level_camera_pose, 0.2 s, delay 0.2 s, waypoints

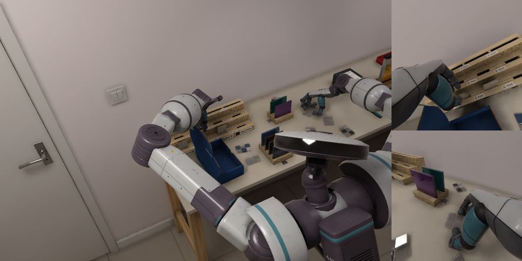R 484 1360 1558, -35 89 -29, -61 1 79, 24, tips 24 27 133, 25 89 135, 8 54 91. L -100 1227 1364, 12 99 -10, 49 -15 -86, 19, tips 21 -37 153, 30 -77 155, 5 -77 154. Base. Camera 1361, -7 67 74, 99 11 0
R621840640465589471439501579024t500500500i500500500m500500500 L475807591512599490549485414019t500500500i500500500m500500500 B500500500

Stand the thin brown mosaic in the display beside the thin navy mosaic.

R621839640465589471439501579009t501506498i501494498m501500494 L485798592536593489559468426032t500506500i500493500m500494500
